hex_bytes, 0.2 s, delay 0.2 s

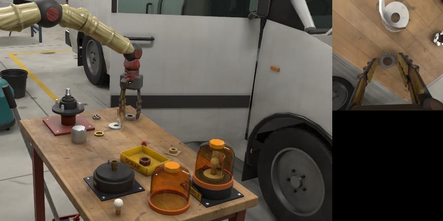R -114 692 1799, 0 100 0, -96 0 27, 56. Camera 723, 2 35 94, 100 -7 0

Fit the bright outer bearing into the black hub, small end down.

8048037FC800800800C78
